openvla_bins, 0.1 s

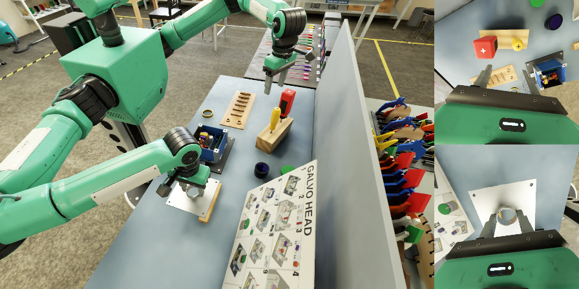R -75 141 615, 3 66 75, -94 -23 24, 48. L 209 -211 719, 2 65 76, -78 49 -40, 65. Base. Camera 666, -3 -66 -75

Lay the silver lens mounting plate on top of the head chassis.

131 113 139 128 128 128 87 141 126 130 128 121 119 150 128 128 128
